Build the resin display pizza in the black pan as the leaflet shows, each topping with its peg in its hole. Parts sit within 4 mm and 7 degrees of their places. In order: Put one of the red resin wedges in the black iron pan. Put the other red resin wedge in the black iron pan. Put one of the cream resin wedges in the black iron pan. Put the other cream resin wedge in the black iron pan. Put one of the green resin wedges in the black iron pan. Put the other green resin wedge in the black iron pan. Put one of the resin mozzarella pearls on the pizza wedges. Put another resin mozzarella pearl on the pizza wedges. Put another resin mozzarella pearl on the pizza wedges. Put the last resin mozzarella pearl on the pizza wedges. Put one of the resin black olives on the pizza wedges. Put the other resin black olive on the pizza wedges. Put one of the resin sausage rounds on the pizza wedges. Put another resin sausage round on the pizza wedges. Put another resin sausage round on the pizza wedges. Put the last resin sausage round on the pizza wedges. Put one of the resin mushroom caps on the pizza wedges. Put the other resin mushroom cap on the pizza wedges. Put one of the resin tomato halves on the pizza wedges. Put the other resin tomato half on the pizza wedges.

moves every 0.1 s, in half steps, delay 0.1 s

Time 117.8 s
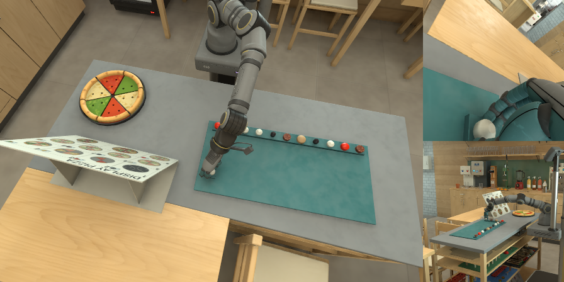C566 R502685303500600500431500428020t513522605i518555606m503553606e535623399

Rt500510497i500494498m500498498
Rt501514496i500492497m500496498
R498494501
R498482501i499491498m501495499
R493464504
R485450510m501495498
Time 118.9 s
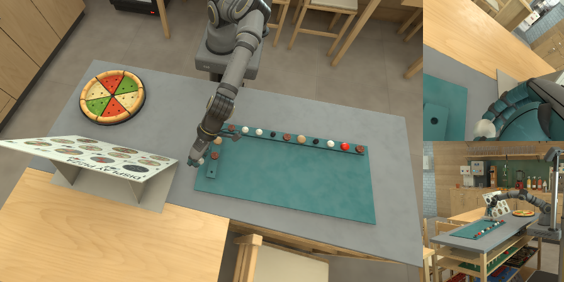C566 R488675312500600500431500428017t513523604i518553605m504552605e532610405

R385498579
R384500579e455454527
R384500579
R385500579
R385500579
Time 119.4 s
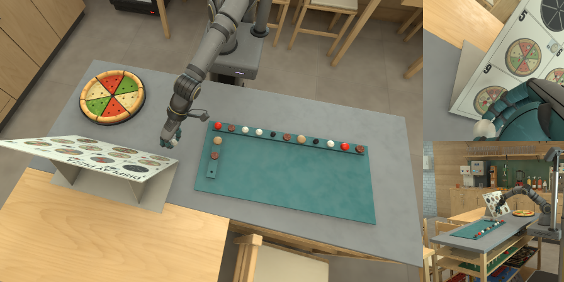C566 R467675327500600500431500428017t513523604i518553605m504552605e524602409

R385498579
R385498579
R384498579
R384500579
R385500579
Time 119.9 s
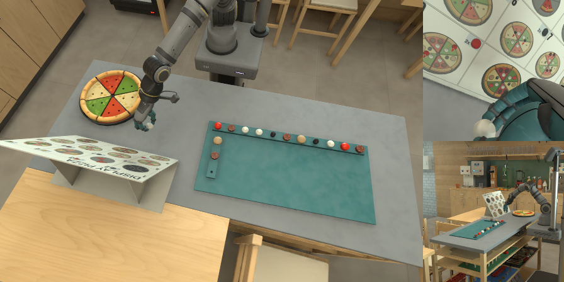C566 R441675346500600500431500428017t513523604i518553605m504552605e506594417

R385500579
R385498579
R385498579t502513497
R385500579
R388504578e434518518
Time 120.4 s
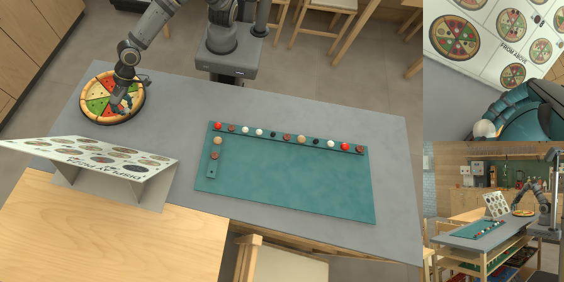C566 R417675362500600500431500428017t514523604i518553605m504552605e491594423

R399512569e440522514
R419520556e447524510
R443522538e458518507
R471516521e476512503
R487508509e489504501
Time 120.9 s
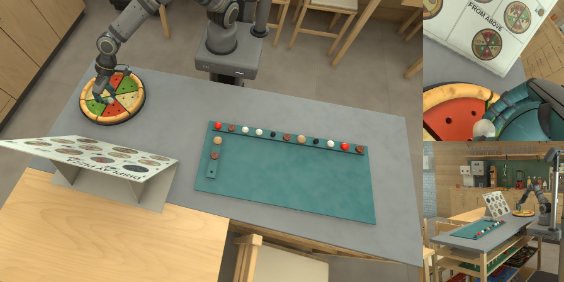C566 R402678373500600500431500428017t514523605i518554605m504552605e481598425

hold
hold
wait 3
R502498499
hold
hold
